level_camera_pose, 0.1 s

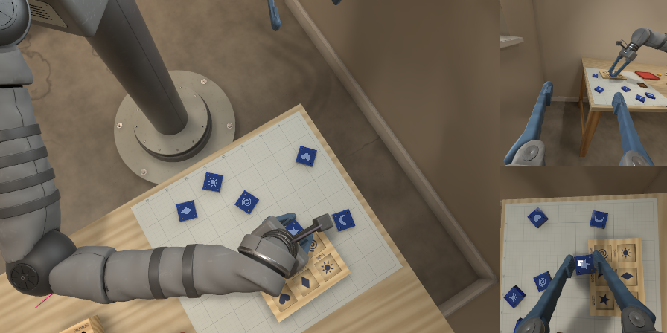R 89 811 53, 31 91 27, 64 0 -77, 38. L 109 703 494, 41 20 -89, -91 3 -41, 124. Camera 868, -1 97 23, 100 1 0
R522703263531591527564500423038 L527676374541520411409503459124

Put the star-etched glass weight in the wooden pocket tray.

R513703248532592523558500419035 L527676373541520411409503459124
